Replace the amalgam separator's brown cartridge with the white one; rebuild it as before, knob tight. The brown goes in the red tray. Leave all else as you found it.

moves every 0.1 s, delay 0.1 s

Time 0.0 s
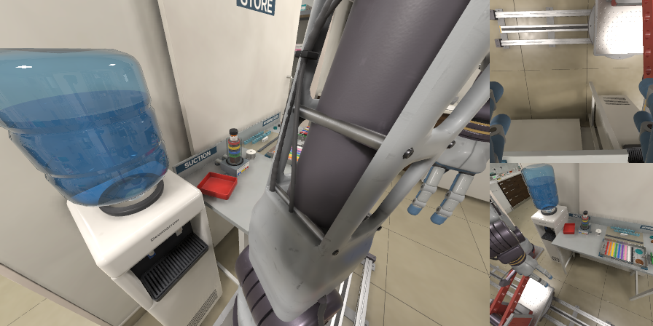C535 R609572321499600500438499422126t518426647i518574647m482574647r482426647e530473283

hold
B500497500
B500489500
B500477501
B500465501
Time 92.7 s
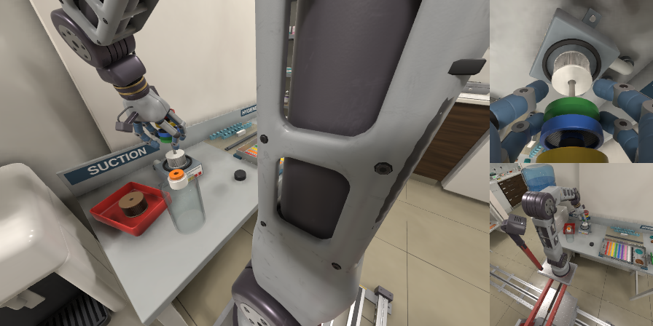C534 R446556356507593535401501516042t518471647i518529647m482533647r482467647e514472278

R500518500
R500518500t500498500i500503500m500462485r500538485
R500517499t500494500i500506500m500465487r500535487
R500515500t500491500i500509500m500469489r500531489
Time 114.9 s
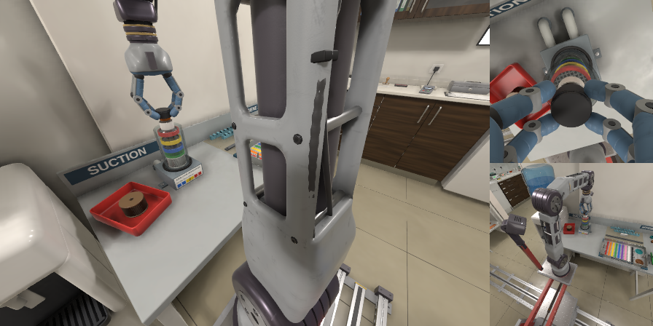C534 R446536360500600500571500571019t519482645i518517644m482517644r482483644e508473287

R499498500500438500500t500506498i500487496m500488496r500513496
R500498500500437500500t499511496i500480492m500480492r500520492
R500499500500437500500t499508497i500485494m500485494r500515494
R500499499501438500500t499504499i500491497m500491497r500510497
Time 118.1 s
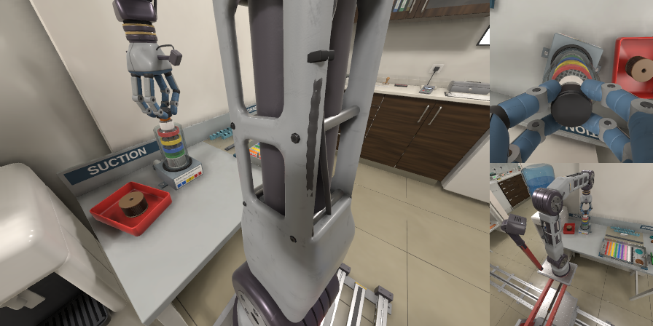C534 R446535360500600500456500410018t519483646i518517646m482517646r482483646e507473287

R500499500499562501500t499521490i500472486m500471485r500527486
R500499500499563501500t499520491i500473486m500472486
R500499500500563500500t499519491i500474487m500473487r500525488
R500499500500562500500
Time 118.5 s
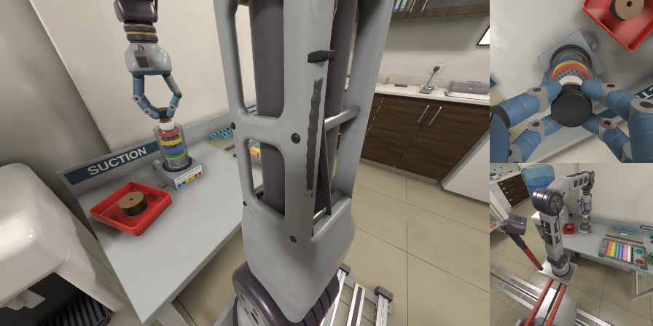C534 R446535360500600500402500478017t519484646i518517646m482516646r482484645e507473287

R500499500500562501500
R500499500500562501500
R499499500500562500500
R499499500500562500500
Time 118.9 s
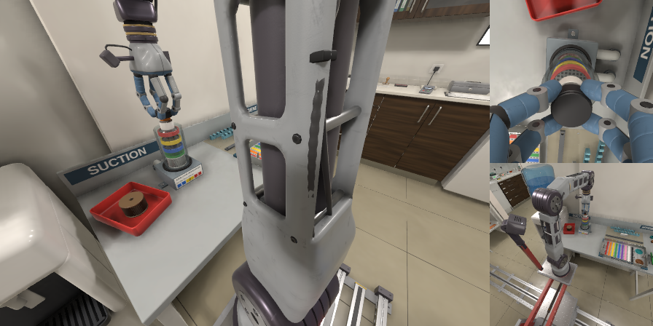C534 R446535360500600500422500562017t519484646i518517646m482516646r482484645e508473287

R500499500500563501500
R500499500500563501500
R500499500500562501500
R499499500500562501500t499516493i501478490m501478490r501521491
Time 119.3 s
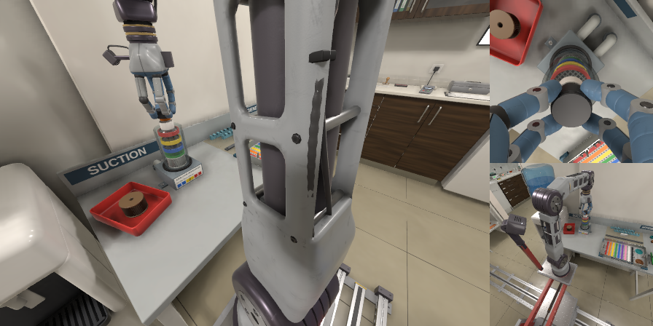C534 R446536360500600500500500600017t519484646i518517646m482516646r482484645e507473287

R499499500500562501500t499514495i501481492m501480492r501518493
R499499500500562500500t499513495i501483492m501482492r501516493
R500499500500563500500t499515494i501479491m501479491r501519492
R500499500500563501500t499517493i501477489m501476489r501522490
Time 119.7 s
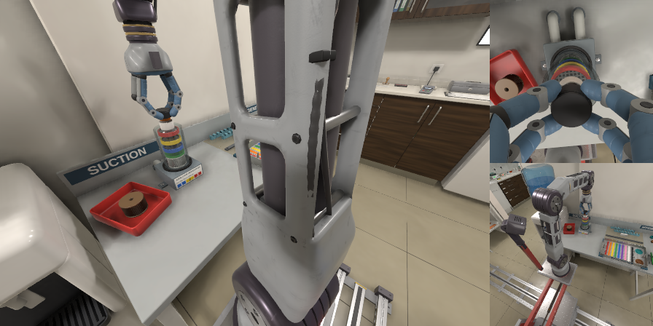C534 R446536360500600500578500563017t519483646i518517646m482517646r482484645e507473287

R500499500500562501500t499518492i501475488m501474488r501524489
R500499500500562500500t499515494i501480491m501479491r501519492
R500499500500555500500t500507497i500490496m500490496r500509496
R500499500500543500500t500499500i500500501m500500501r500500501
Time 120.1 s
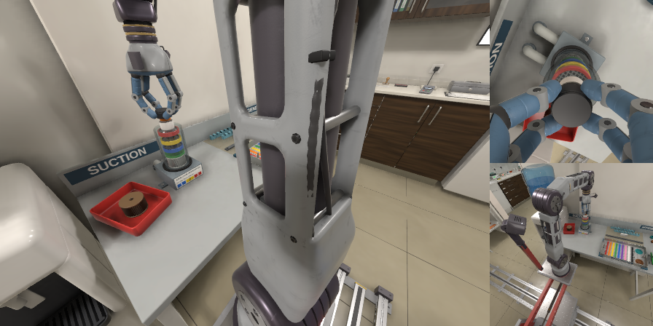C534 R446536360500600500598500479017t519484646i518517646m482517646r482484645e507473287

R500499500500526500500i500501500m500501500r500499500
R500499500500511500500
R500500500t500500499i500500499m500500499r500500499
Rt500499500i500501500m500501500r500499500
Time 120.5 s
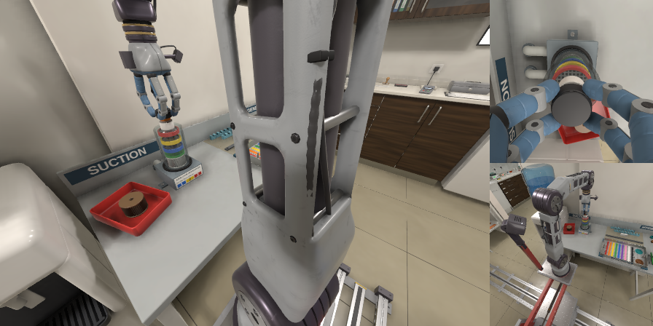C534 R446535360500600500580500441021t519482646i518519646m482519647r482482646e507473287

Rt500494500i500505500m500505500r500495500
R500500500500499500500t499489500i500510500m500510500r500489500
R500500500500489500500t499487500i500515500m500514500r500484500
R500500500500476500500t500501500i500501500m500501500r500498500
